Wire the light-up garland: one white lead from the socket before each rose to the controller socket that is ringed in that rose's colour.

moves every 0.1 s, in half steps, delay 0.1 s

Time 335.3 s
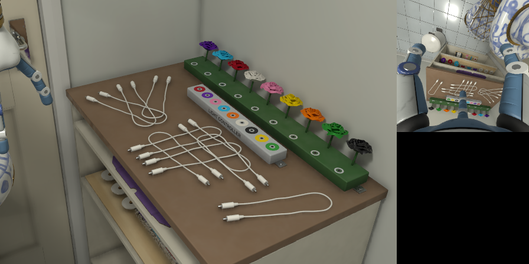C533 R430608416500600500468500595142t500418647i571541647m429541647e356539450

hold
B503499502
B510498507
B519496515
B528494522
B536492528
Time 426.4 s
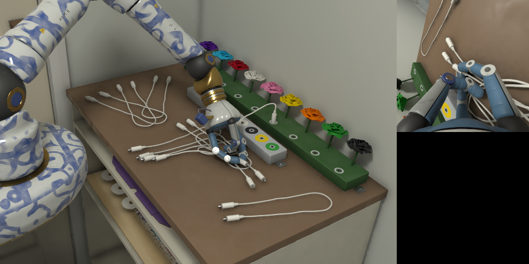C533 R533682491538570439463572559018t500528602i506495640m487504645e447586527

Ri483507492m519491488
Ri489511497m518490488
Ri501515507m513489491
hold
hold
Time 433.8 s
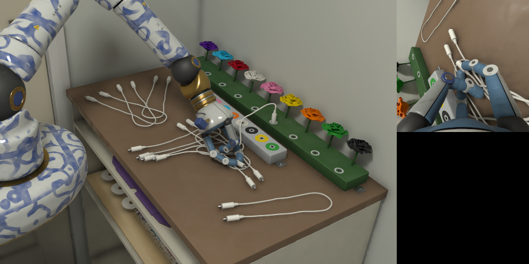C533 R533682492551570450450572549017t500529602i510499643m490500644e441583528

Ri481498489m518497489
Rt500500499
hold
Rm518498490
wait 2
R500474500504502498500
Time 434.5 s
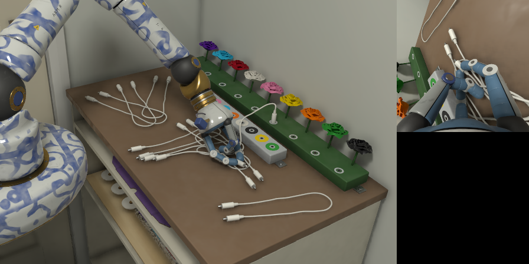C533 R533682492551570450450572549017t500529601i510498643m490499643e441583528

R502448501509504495500
R502426504529514487500
R504418508549526478500
R505430509561532475500
R508448509564536478500
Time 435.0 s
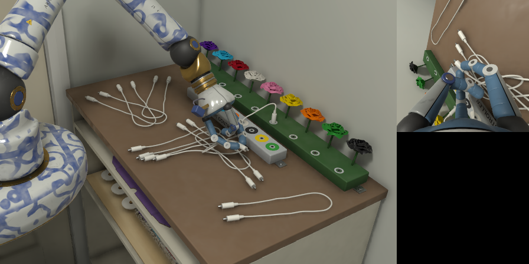C533 R533671493553573456459567562017t500529601i510498643m490499643e437570521

R510462510566536479500
R507470511566538482500
R507478511568538486500
R507482511570538490500
R510486510570536493500
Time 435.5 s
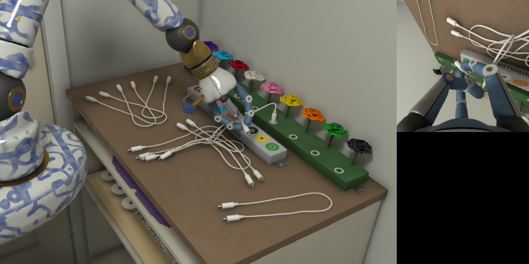C533 R535659497559579483497523597017t500529601i510498643m490499643e437556504

R508488512569536497500
R511490512567536500500
R511492512567534503500
R513498516569534504500e549496385
R519504518571534508500e557512389
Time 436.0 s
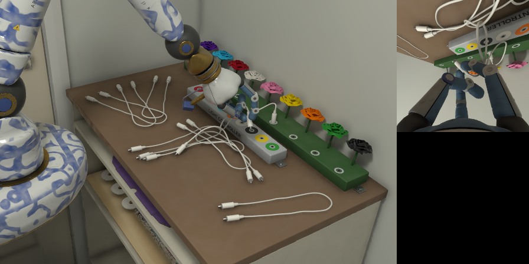C533 R538657501562577514533458584016t500528601i510498643m490499643e445548479

R529520528572530512500e574532393
R538532533570528513500e587554396
R537538530551518510500e578558426
R529536521526508506500e557548461
R516526515
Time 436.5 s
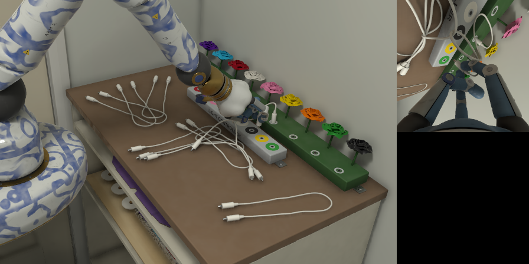C533 R546661508564567538555425537017t500529601i510498643m490499643e462557456

R506512505503500500500
hold
hold
hold
R500506503503500500500
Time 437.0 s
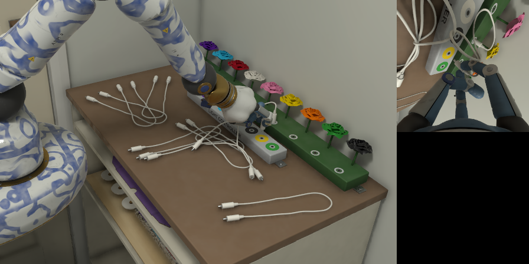C533 R548665509564565541556424533016t500528601i510498643m490499643e466560454

R500512503
R499516502504500498500
R500518500
R500520500
R502516501
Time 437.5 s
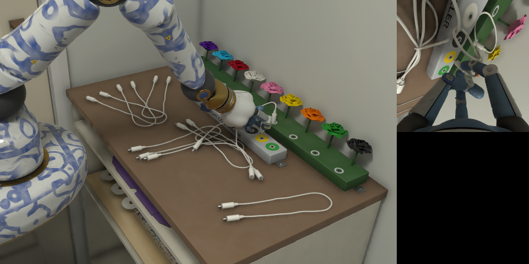C533 R548667510564564542556423532017t500529601i510498643m490499643e469563453

R500512500
R498510499
R498510499
R497512500
R498514499
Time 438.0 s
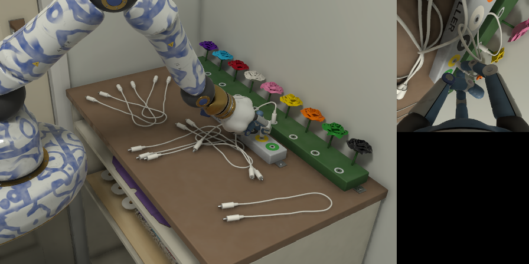C533 R548671510565564542555423532016t500528601i510498643m490500644e471565453

R497516497
R497518497
R498520499
R498522499500502503500
R498520499
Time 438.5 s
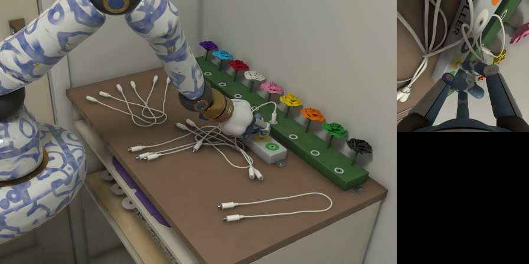C533 R547673510565563542555422531017t500529601i511500644m492504643e472566453

hold
R499514502
hold
hold
Ri498502497m500500498
